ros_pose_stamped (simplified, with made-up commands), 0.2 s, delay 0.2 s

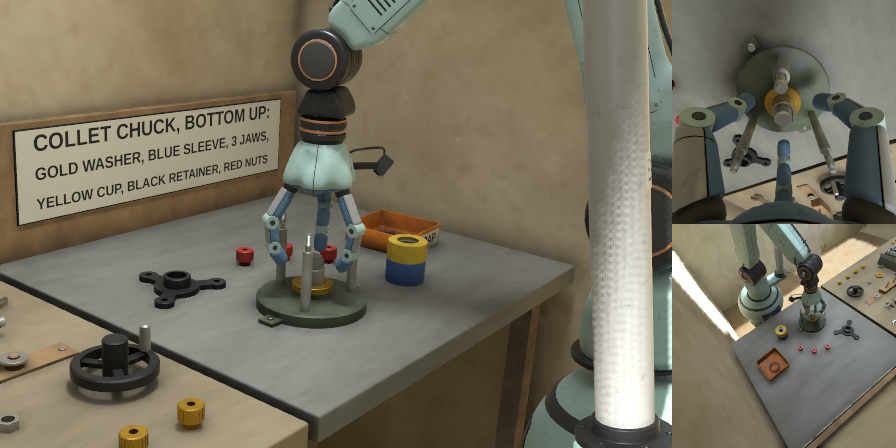R 337 110 76, 0 1 -100, -49 87 0, 74, tips 0 -45 147, 39 22 147, -39 22 147. Base. Camera -313 936 434, 57 -77 -29, -79 -61 6
pose: {position: {x: 0.3367, y: 0.1095, z: 0.0764}, orientation: {x: -0.255, y: 0.967, z: 0.003, w: 0.002}}
gripper: {position: 0.0743}
thumb: {thumb_x: 0.0000, thumb_y: -0.0453, thumb_z: 0.1470}
index: {index_x: 0.0389, index_y: 0.0224, index_z: 0.1468}
middle: {middle_x: -0.0393, middle_y: 0.0224, middle_z: 0.1471}
base: {forward: 0.0000, left: 0.0000, turn_left: 0.000}

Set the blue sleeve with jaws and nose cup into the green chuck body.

pose: {position: {x: 0.3340, y: 0.0953, z: 0.1573}, orientation: {x: -0.255, y: 0.967, z: 0.003, w: 0.002}}
index: {index_x: 0.0390, index_y: 0.0225, index_z: 0.1467}
middle: {middle_x: -0.0393, middle_y: 0.0223, middle_z: 0.1472}
base: {forward: -0.0001, left: 0.0000, turn_left: 0.000}
